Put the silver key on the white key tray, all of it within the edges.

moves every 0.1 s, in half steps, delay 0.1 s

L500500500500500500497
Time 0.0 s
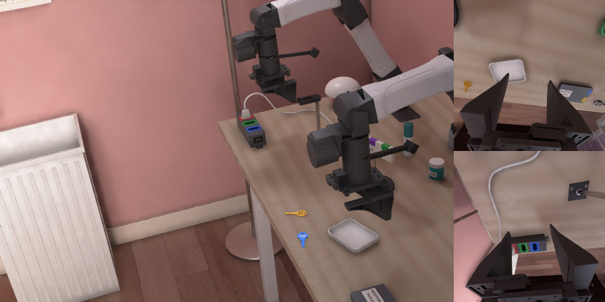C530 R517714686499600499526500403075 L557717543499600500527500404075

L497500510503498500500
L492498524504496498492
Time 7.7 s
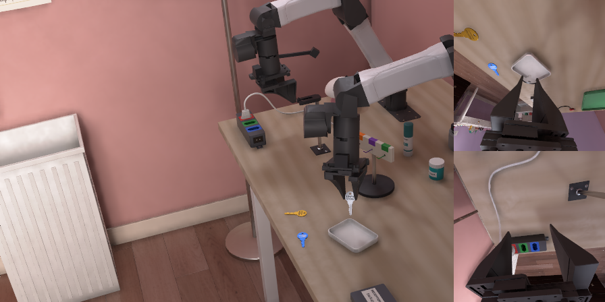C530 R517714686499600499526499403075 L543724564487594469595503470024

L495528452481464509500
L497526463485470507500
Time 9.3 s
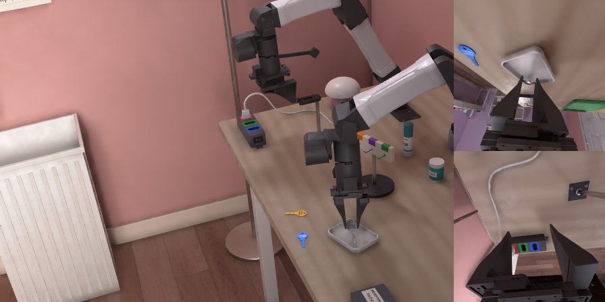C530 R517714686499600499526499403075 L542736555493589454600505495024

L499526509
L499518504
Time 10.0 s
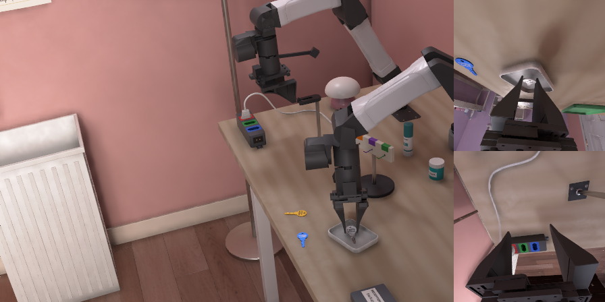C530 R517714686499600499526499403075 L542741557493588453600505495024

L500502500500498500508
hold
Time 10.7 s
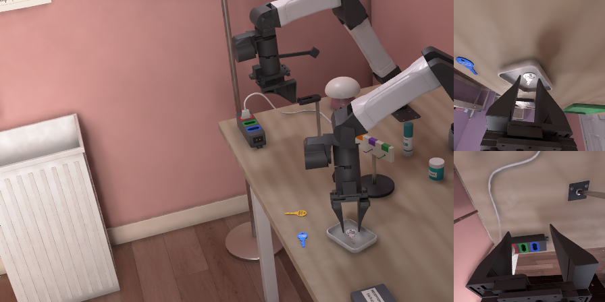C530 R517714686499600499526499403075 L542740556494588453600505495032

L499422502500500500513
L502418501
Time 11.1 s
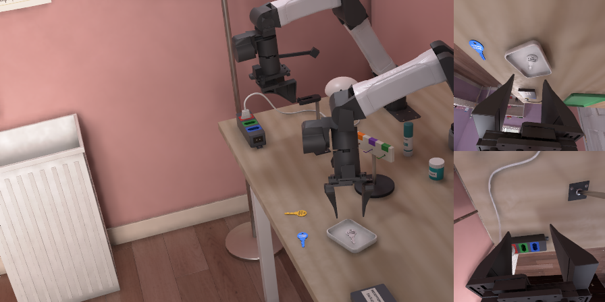C530 R517714686499600499526499403075 L542728557494588453600504495056

L502462501
hold
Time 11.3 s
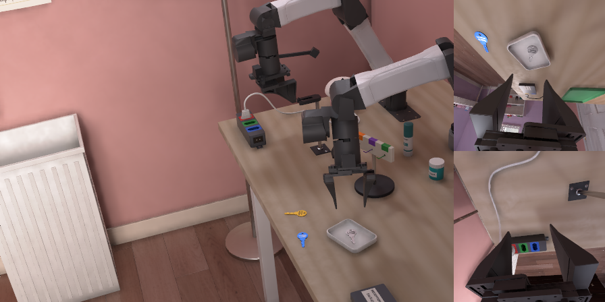C530 R517714686499600499526499403075 L542722557494588453600504495060

L500492500
hold
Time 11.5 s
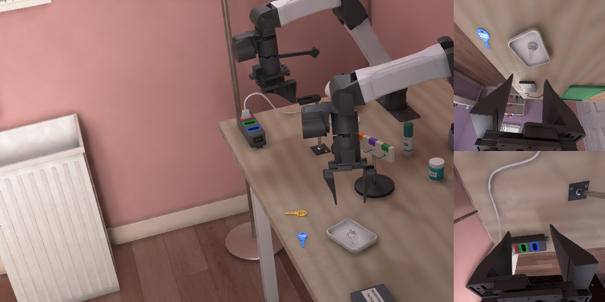C530 R517714686499600499526499403075 L542720557494588453600504495060

hold
hold
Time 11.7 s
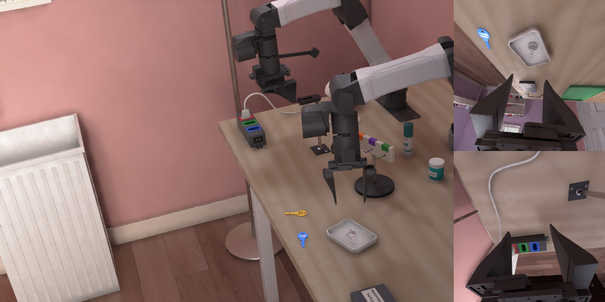C530 R517714686499600499526499403075 L542720557494588453600504495060

hold
hold
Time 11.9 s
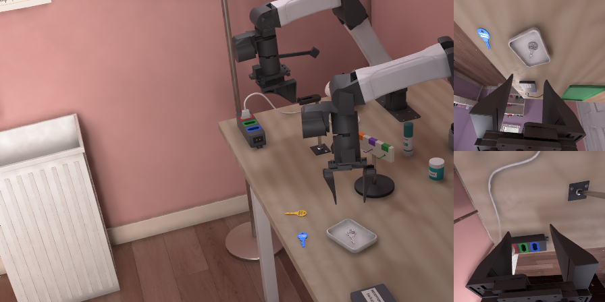C530 R517714686499600499526499403075 L542720557494588453600504495060

hold
hold
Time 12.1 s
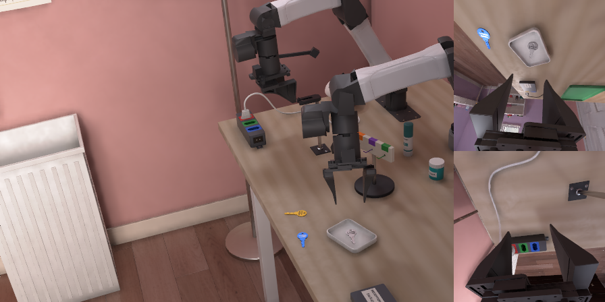C530 R517714686499600499526499403075 L542720557494588453600505495060

hold
hold
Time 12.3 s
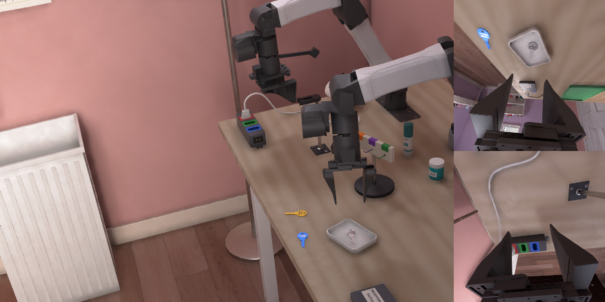C530 R517714686499600499526499403075 L542720557494588453600505495060

done
